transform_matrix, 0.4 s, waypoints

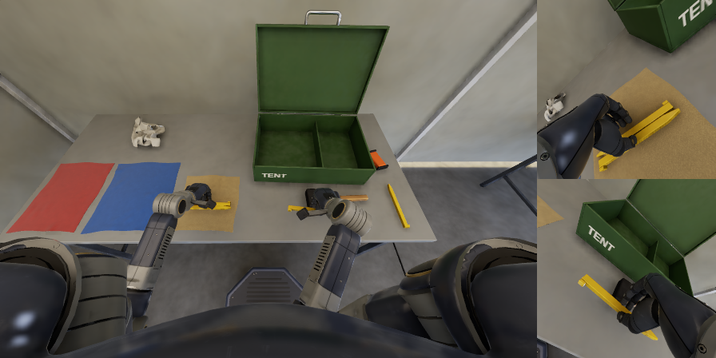R 363 -171 103, 0 0 -100, 100 2 0, 9, tips 15 33 124, 21 57 125, 4 56 125, -13 53 121, -28 53 109. L 427 257 29, 0 0 -100, -100 6 0, 23, tips 15 -28 125, 21 -66 126, 4 -66 125, -13 -66 122, -27 -68 109. Base. Head 0 57. Camera 102 1 704, 54 0 -84, 0 -100 0
right matrix: -0.018 1.000 0.001 0.363 1.000 0.018 -0.005 -0.171 -0.005 0.001 -1.000 0.103; gripper: 0.009; thumb: 0.015 0.033 0.124; index: 0.021 0.057 0.125; middle: 0.004 0.056 0.125; ring: -0.013 0.053 0.121; little: -0.028 0.053 0.109
left matrix: -0.063 -0.998 -0.003 0.427 -0.998 0.063 -0.001 0.257 0.001 0.003 -1.000 0.029; gripper: 0.023; thumb: 0.015 -0.028 0.125; index: 0.021 -0.066 0.126; middle: 0.004 -0.066 0.125; ring: -0.013 -0.066 0.122; little: -0.027 -0.068 0.109
base: 0.000 0.000 0.000
head: 0.000 0.996

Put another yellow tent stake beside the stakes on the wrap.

right matrix: -0.018 1.000 0.001 0.364 1.000 0.018 -0.005 -0.152 -0.005 0.001 -1.000 0.103; gripper: 0.000; thumb: 0.014 0.053 0.117; index: 0.020 0.046 0.121; middle: 0.004 0.050 0.122; ring: -0.012 0.050 0.120; little: -0.028 0.054 0.109
left matrix: -0.067 -0.998 -0.003 0.426 -0.998 0.067 -0.001 0.258 0.001 0.003 -1.000 0.048; gripper: 0.024; thumb: 0.015 -0.027 0.125; middle: 0.004 -0.067 0.125; ring: -0.013 -0.067 0.121
head: 0.003 0.994
